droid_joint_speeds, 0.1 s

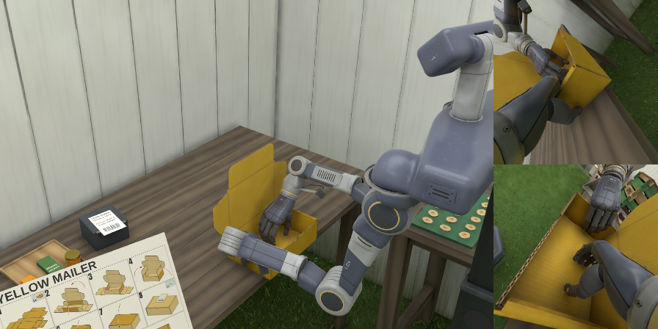R joints -22 37 30 53 20 -86 -91, 528 -38 817, 2 0 -100, 6 100 1, 54, tips 15 12 124, 21 81 125, 4 82 125, -13 82 122, -28 85 109. L joints 7 22 1 70 46 -80 -111, 529 130 825, 38 -10 -92, 4 99 -9, 3, tips 16 -42 122, 22 -60 124, 4 -61 124, -12 -61 121, -27 -62 109. Torso joints 649. Base. Camera -273 1141 1904, 54 -68 -50, -78 -62 0

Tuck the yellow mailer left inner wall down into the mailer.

[0.00, 0.01, 0.00, -0.01, 0.00, 0.00, 0.00, 0.34, 0.000, 0.000, 0.000, 0.000, 0.000, 0.000, 0.000, 0.000, 0.000, 0.000, 0.000, 0.000, 0.000, 0.000, 0.000, -0.10, -0.47, -0.04, 0.41, -0.08, 0.68, -0.28, 1.00, 0.000, 0.000, 0.000, 0.000, 0.000, 0.000, 0.000, 0.000, 0.000, 0.000, 0.000, 0.000, 0.000, 0.000, 0.000, -0.001, 0.000, 0.000, 0.00]
